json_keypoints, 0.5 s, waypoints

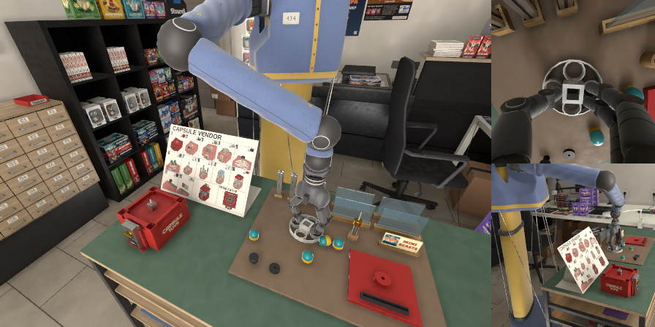R 695 -21 44, 1 1 -100, 64 77 1, 38, tips 0 -30 177, 15 30 178, -15 29 178. Base. Camera 1244 -208 650, -84 -4 -55, -3 100 -2
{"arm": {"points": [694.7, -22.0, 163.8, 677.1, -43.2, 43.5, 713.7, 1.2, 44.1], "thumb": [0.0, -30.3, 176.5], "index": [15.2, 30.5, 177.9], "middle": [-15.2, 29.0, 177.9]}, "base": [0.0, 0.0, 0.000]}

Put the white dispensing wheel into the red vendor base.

{"arm": {"points": [696.1, -22.1, 163.8, 683.5, -35.1, 43.7, 707.2, -6.9, 43.9], "thumb": [0.0, -1.0, 165.6], "index": [15.2, 8.1, 171.0], "middle": [-15.2, 7.5, 170.8]}, "base": [-0.4, -0.4, 0.000]}
